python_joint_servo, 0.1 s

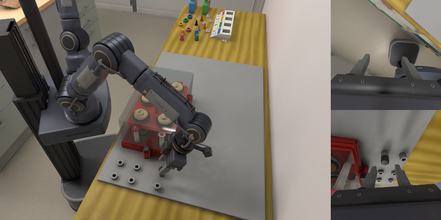R joints 20 32 -32 75 -10 85 -28, 328 -533 81, -42 11 -90, -26 -97 0, 42. L joints -28 2 -32 90 -19 87 -4, 382 333 263, 0 0 -100, 0 -100 0, 75. Torso joints 510. Base. Camera 227 -950 800, 17 67 -72, 97 -25 0
right.servo_j([0.347, 0.564, -0.558, 1.304, -0.178, 1.481, -0.487])
right.gripper.move(0.042)
left.servo_j([-0.483, 0.029, -0.559, 1.563, -0.332, 1.527, -0.067])
left.gripper.move(0.075)
torso.move(0.510)
base.move(0.000, 0.000, 0.000)

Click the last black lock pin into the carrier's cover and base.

right.servo_j([0.351, 0.570, -0.557, 1.308, -0.177, 1.472, -0.487])
